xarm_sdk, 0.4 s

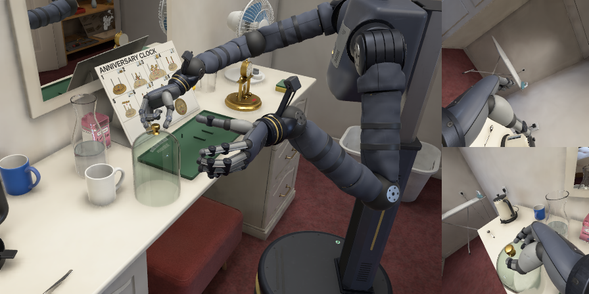R 618 222 225, -14 81 -57, 98 18 0, 23, tips 15 21 124, 15 73 125, 6 44 74, -10 40 66, -22 39 59. L 446 562 390, 97 20 12, 19 -98 10, 96, tips 15 12 123, 21 -106 124, 4 -106 125, -13 -107 122, -28 -104 102. Camera 372 1229 762, 5 -86 -51, -99 -9 5
right.set_servo_cartesian([617.7, 222.2, 225.3, 179.8, -55.4, 100.3])
right.set_gripper_position(203)
right.move_thumb(15.0, 20.5, 124.3)
right.move_index(15.0, 73.4, 125.1)
right.move_middle(6.0, 43.7, 74.2)
right.move_ring(-9.9, 40.1, 65.9)
right.move_little(-21.5, 39.3, 59.3)
left.set_servo_cartesian([446.4, 562.2, 389.8, 41.4, -81.0, 150.2])
left.set_gripper_position(850)
left.move_thumb(15.0, 12.0, 123.1)
left.move_index(21.1, -105.7, 124.2)
left.move_middle(4.0, -106.2, 125.3)
left.move_ring(-12.6, -106.9, 121.5)
left.move_little(-28.2, -104.4, 102.2)

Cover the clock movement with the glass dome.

right.set_servo_cartesian([615.8, 232.3, 216.5, 179.7, -55.4, 100.3])
right.set_gripper_position(202)
right.move_thumb(14.7, 20.4, 124.3)
right.move_index(15.5, 73.1, 125.2)
right.move_middle(5.9, 43.8, 73.6)
right.move_ring(-9.8, 40.2, 65.9)
right.move_little(-21.4, 39.0, 59.4)
left.set_servo_cartesian([446.5, 562.2, 389.9, 41.3, -81.0, 150.3])
